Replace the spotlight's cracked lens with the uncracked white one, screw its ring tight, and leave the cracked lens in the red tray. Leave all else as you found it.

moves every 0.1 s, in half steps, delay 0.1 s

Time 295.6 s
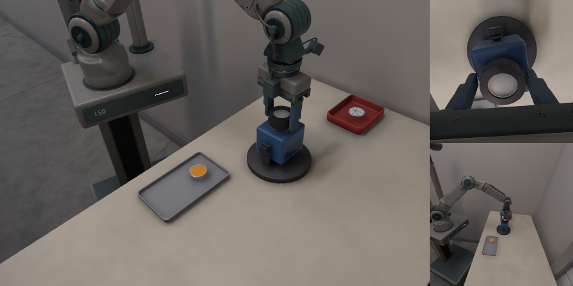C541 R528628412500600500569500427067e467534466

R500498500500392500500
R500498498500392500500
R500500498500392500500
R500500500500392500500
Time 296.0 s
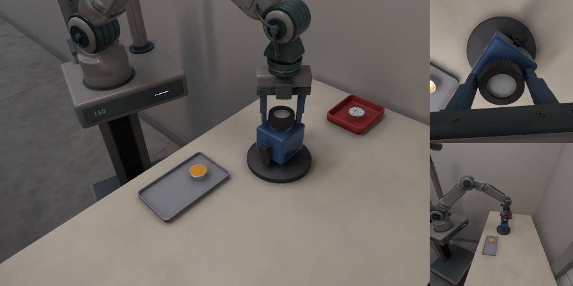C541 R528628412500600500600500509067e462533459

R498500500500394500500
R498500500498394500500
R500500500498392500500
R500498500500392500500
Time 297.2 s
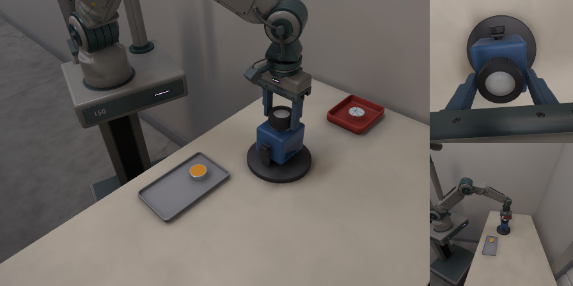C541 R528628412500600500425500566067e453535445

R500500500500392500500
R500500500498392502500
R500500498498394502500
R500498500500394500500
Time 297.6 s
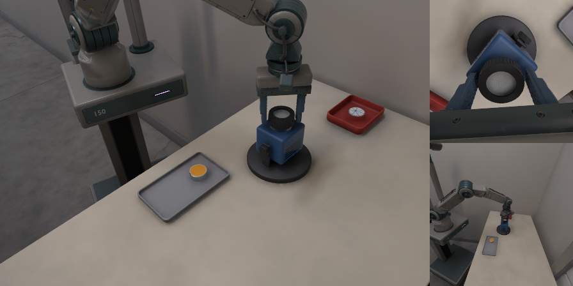C541 R528628412500600500402499482067e449539438

R498500500500396500500
R498500500500414500500
R500500500500438500500
R500500500500468500500
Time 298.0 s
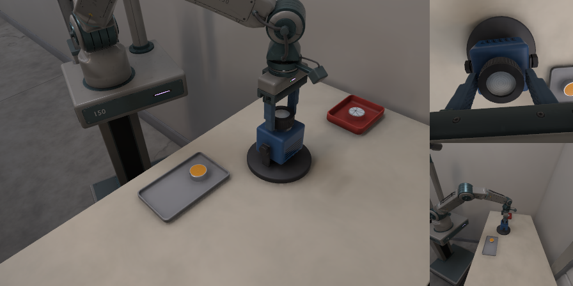C541 R528628412500600500436500423067e447541434

R500500500500490500500
hold
hold
R500500500500500500482
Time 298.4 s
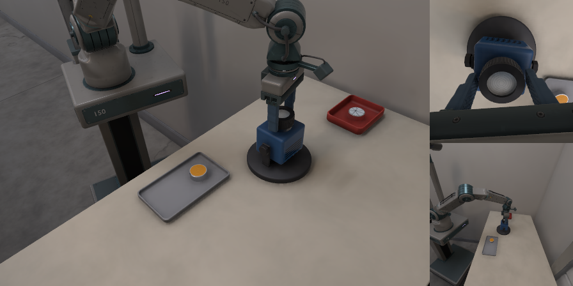C541 R528628412500600500443500418067e447542434

hold
hold
R500498500
R500500500500520500500
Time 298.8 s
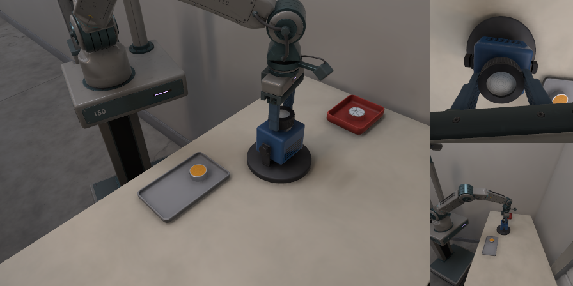C541 R528628412500600500443500418057e447542434

R500500500500556500500
R500500500500586500500
R500500500500602498500
R500500500500608498500
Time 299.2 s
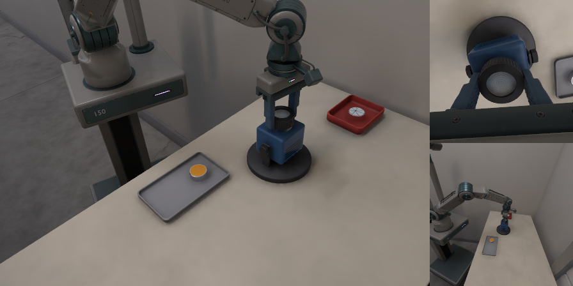C541 R528628412500600500408500461057e449539438

R500500502502610498500
R500500502502612498500
R500500502502612498500
R500500502500610498500
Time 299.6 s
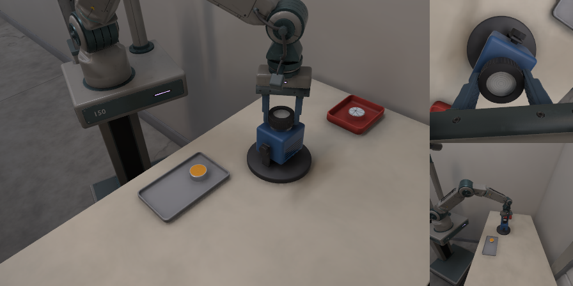C541 R528628412499600500409499542057e452536443

R500500502500610498500
R498500502500612498500
R498500502500612498500
R498500502500610498500
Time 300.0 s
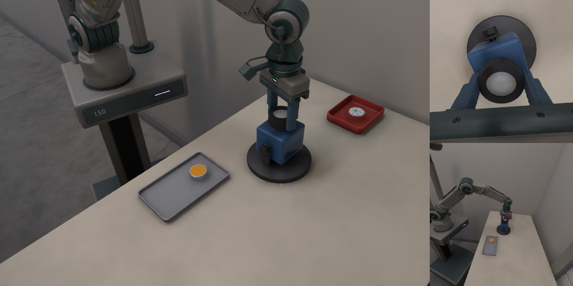C541 R528628412500600500470500595057e455534449

R498500502500610500500
R498500502500612500500
R498500502500612500500
R498500502502610500500
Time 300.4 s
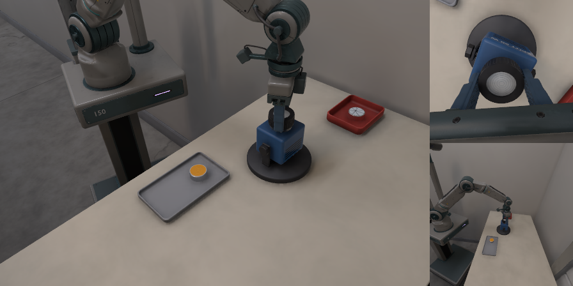C541 R528628411500600500551500586057e459533454

R498500502502610500500
R499500504502610498500
R499500504502612498500
R499500504502612500500
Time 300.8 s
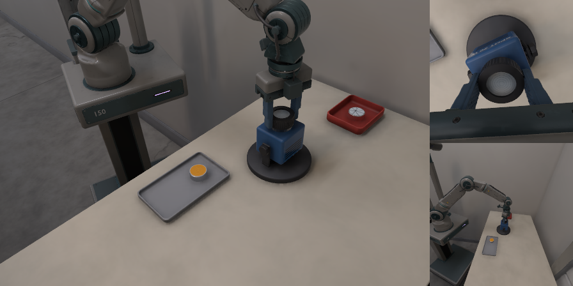C541 R528628411500600500598500521057e462533459

R499502504502610500500
R499502504502610498500
R499502504502612498500
R499502504500612500500
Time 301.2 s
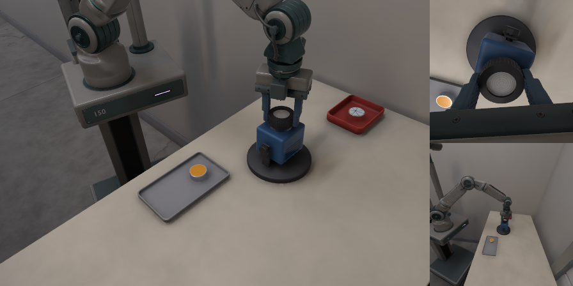C541 R528628411500600500581500441057e466534464

R499502504500610500500
R500502504500610500500
R500502504500610500500
R500502504500612500500
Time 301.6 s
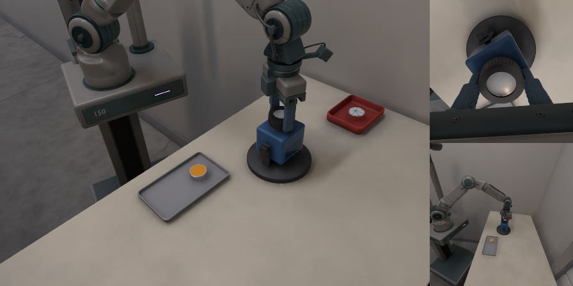C541 R528628411500600500512500401057e470536470

R500502504502612500500
R500502504502600500500
R500502504500582500500
R498504502500558500500e515510520
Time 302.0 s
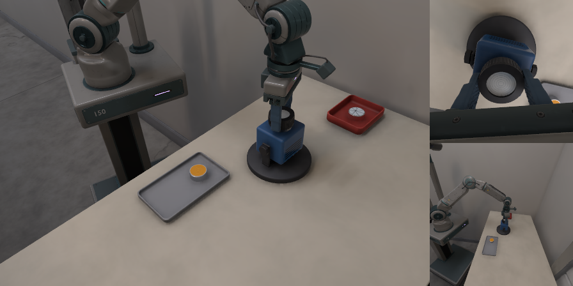C541 R528628411500600500442499419057e474538474

R498504502500532500500
R498504502500514500510e507506511
hold
hold
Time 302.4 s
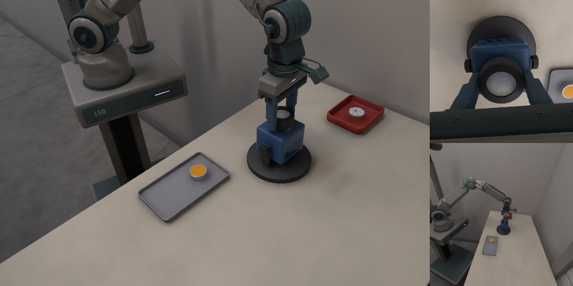C541 R528628412500600500430499429067e476539477

R500500500
R500500500500488500500
R500500500500466500500
R498500500500440500500
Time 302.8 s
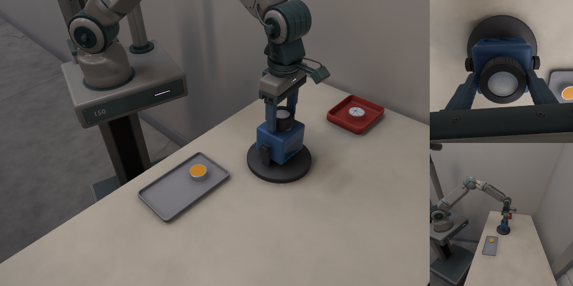C541 R528628412500600499438499421067e475539476

R498498500500414500500
R500498498500398500500
R500498500500392500500
R500500500500392500500
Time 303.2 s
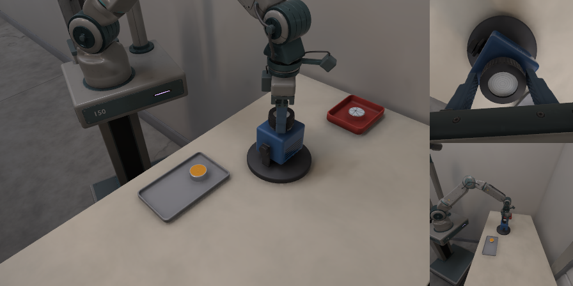C541 R528628412500600500505500400067e471536471

R500500500500392500500
R500500498500392500500
R500500500500394500500
R500498500500394500500
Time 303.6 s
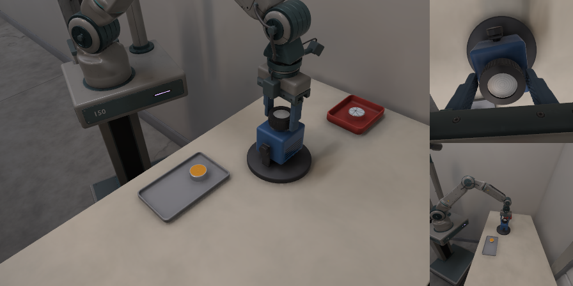C541 R528629412500600500575500434067e467534466

R500498500500392500500
R500498500500392500500
R500500500500392500500
R500500500500392500500
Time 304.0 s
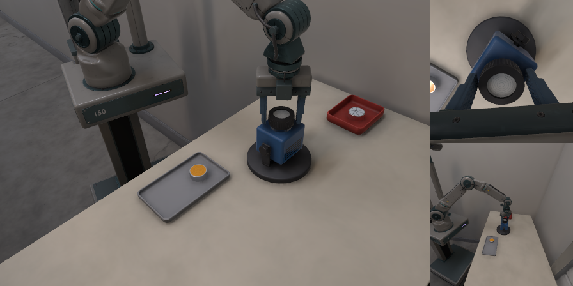C541 R528628412500600500600500510067e464533461

R500500500500394500500
R498500500498394500500
R498500500498392500500
R500500500500392500500
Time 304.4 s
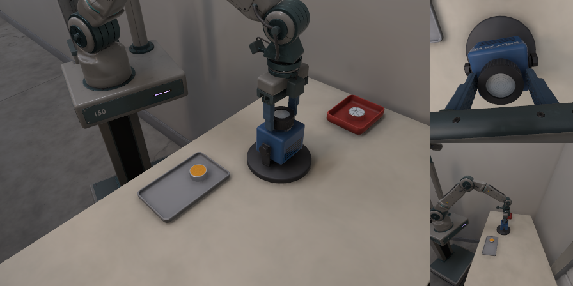C541 R528628412500600500562500578067e460533456

R500500498500394502500
R500500498498394502500
R500500500498392500500
R500498500500392500500
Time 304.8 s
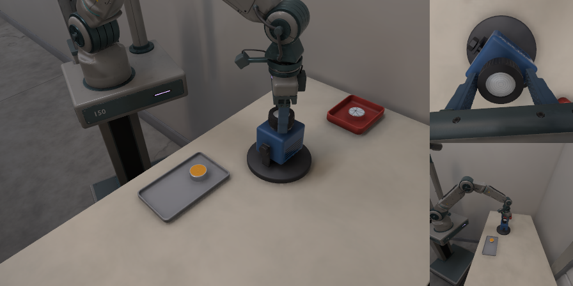C541 R528629412500600499486501599067e457534451

R498498500500392500500
R500500500500392500500
R500500500500394502500
R500500500498394502500
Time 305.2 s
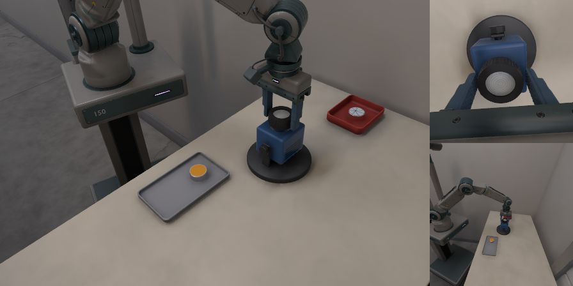C541 R528628412500600500419500559067e453536445

R500500500498392500500
R498500500500392500500
R498500498500394500500
R500500500500394500500
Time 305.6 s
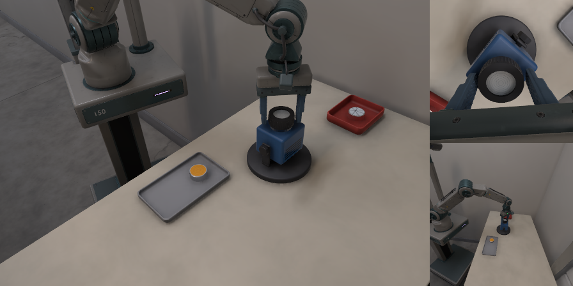C541 R528629412500600500402500482067e450538440

R500500500500392500500
R500500500500404500500
R500500500500426502500
R500498500498454500500
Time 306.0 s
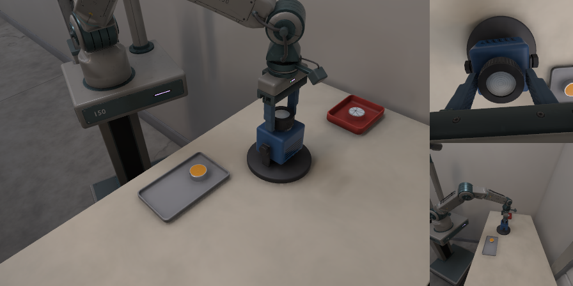C541 R528628412500600500436500423067e447541435

R500500500500480500500
hold
hold
hold
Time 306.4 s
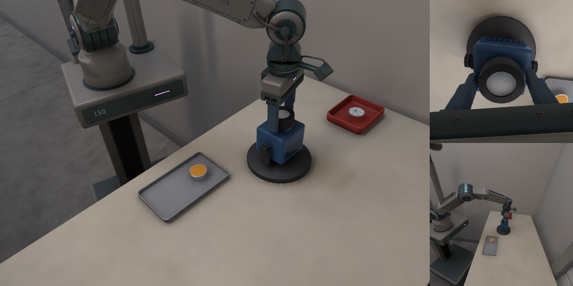C541 R528628412500600500443500418067e447541434

R500500500500500500478
R500500500
hold
hold
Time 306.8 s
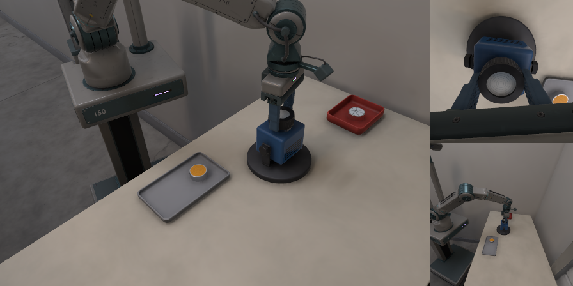C541 R528628412500600500443500418056e447541434

R500500500500514500500
R500500500500534500500
R500500502500562500500
R500500502500590498500
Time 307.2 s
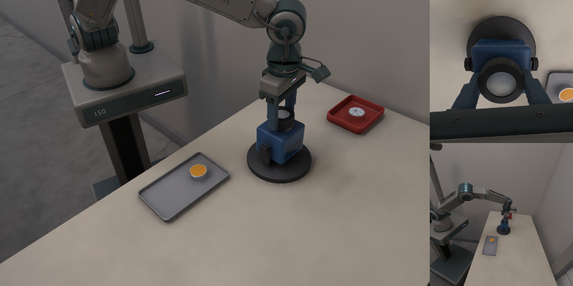C541 R528628412500600500424500435056e448540436

R500500502500604498500
R500500502500610500500
R500500502502610500500
R500500502502610498500
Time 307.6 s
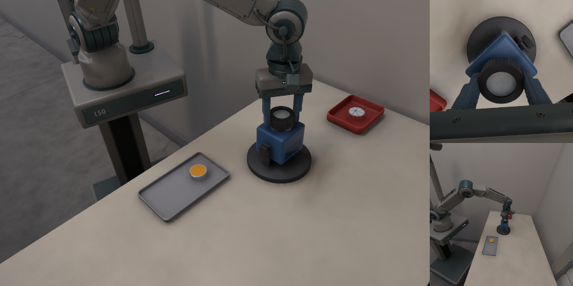C541 R528628412499600500400499499056e451537441

R500500502502610498500
R500500502502612498500
R500500502500612498500
R498500502500610498500
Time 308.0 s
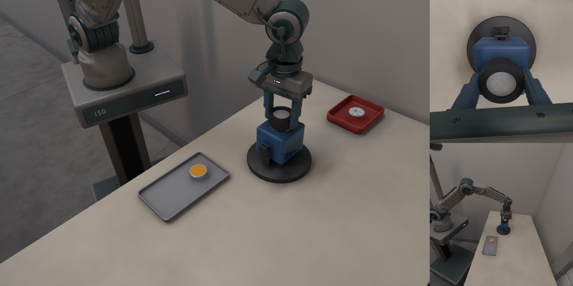C541 R528628412499600500432499573056e454535446

R498500502500610498500
R498500502500610498500
R498500502500610498500
R498500502500610498500
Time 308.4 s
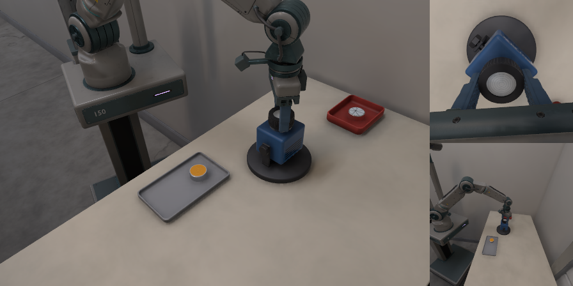C541 R528628411500600500518500598056e458534453

R498500502500612500500
R498502502500612500500
R498502502500610500500
R499502504500610500500
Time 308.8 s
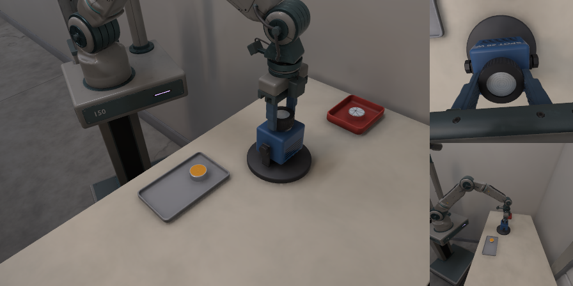C541 R528628411500600500585500553056e462533458

R499502504502610500500
R499502504502610498500
R499502504502610498500
R499502504502610498500
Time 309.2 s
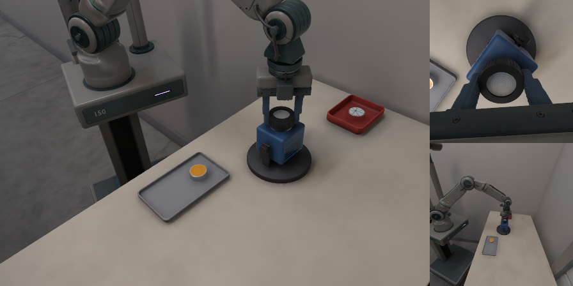C541 R528628411500600500599500483056e464534462

R499502504502612498500
R499502504502612498500
R499502504500600500500
R499502504500580500500e517506524
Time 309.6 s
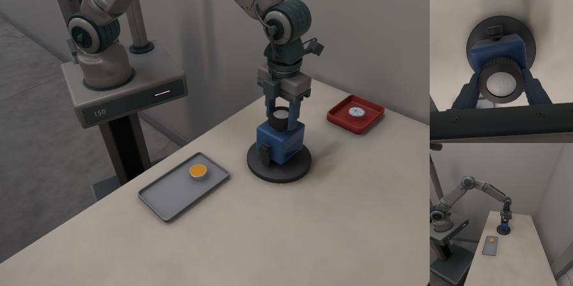C541 R528628411500600500548500412056e469535468

R499502504500566500500
R499502504500562500500
R499502504500562500500
R499502504500562500500
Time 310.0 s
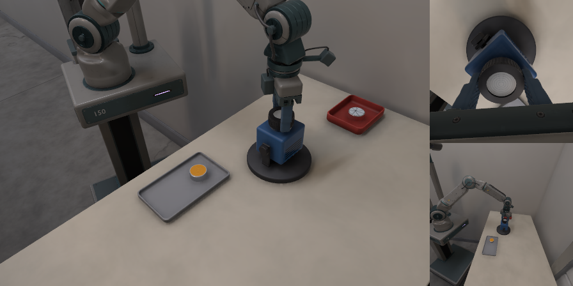C541 R528628411500600500507500400056e471536471

R499502504500562500500
R499504504500564500500
R499504504500550500500
R499502504500526500500
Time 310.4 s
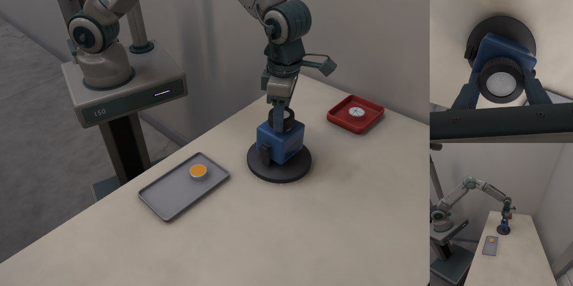C541 R528628411500600500463500407057e474537474

R500502502
hold
hold
R500502502500502500514
hold
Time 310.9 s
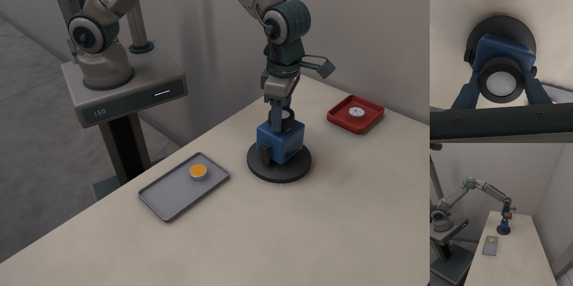C541 R528628411500600500458500409057e474538474

R500502502
hold
R498496500
R498490500
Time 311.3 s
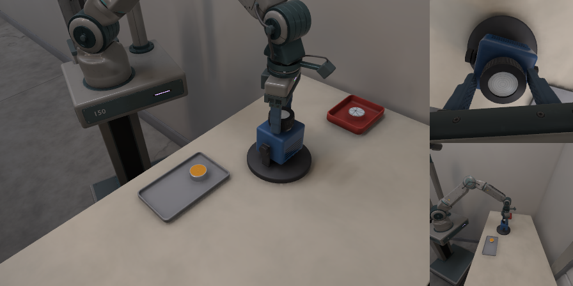C541 R528629412500600500457500410071e474538475

R500478500500500500507
R500466500
R496458502500498496505
R493454505499494490500
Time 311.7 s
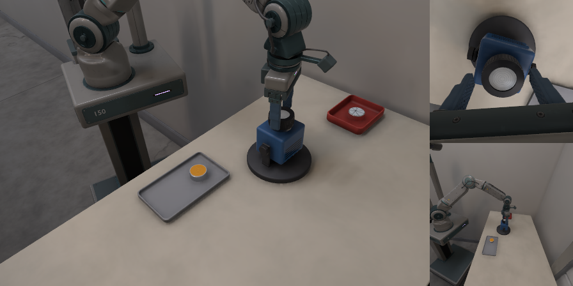C541 R528624412500600500457500410078e473536475

R487456510498490482500
R482464514497488476500
R478470519497486472504
R478472521496482468500
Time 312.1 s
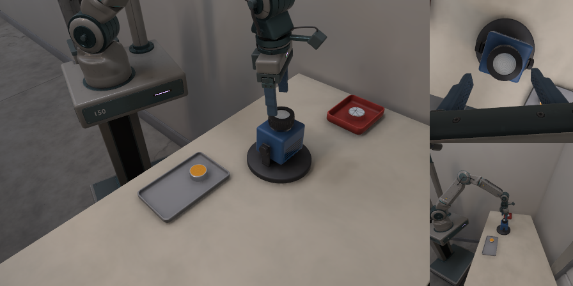C541 R525614414515599498464503407086e460524479

R476474521494482468500
R476474519494482468500
R476472521494482468504
R476472521496482466500
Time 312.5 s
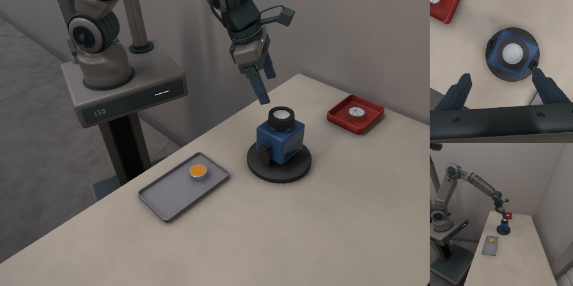C541 R520609419538592497478506403090e443514480

R474472521496482466500
R476472521494482468500
R477472523494480468503
R475472523496480468500
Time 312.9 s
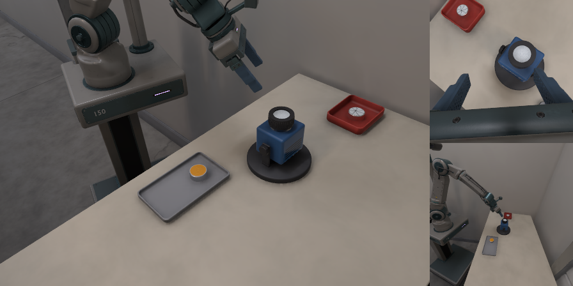C541 R515603424560580500493505400093e429508481

R476472521496482468500
R478474521497484472500
R484482516497486478500
R489488509498490486500
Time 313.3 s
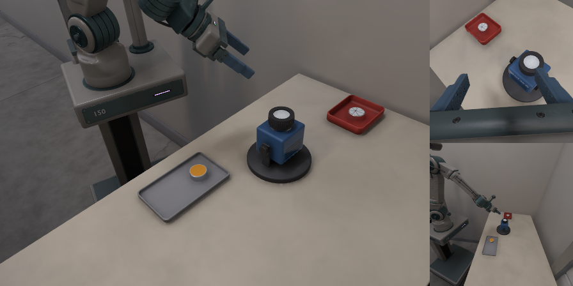C541 R510598428574567505505502400093e422507482

R495494505499496492503
R498496502
hold
hold
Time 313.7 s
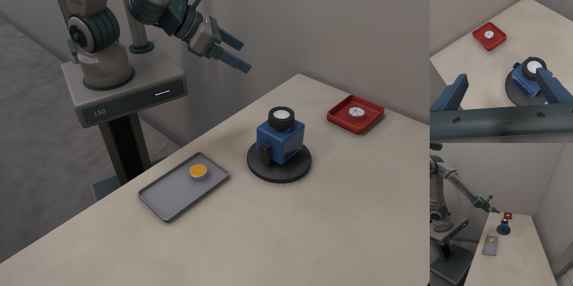C541 R509596430579561507509500400096e421506482

hold
hold
hold
hold
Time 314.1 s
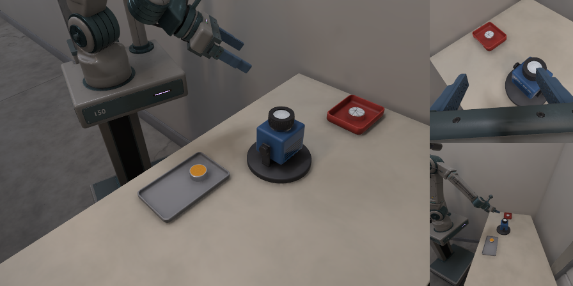C541 R509596429578562507509500400096e421506482

hold
hold
hold
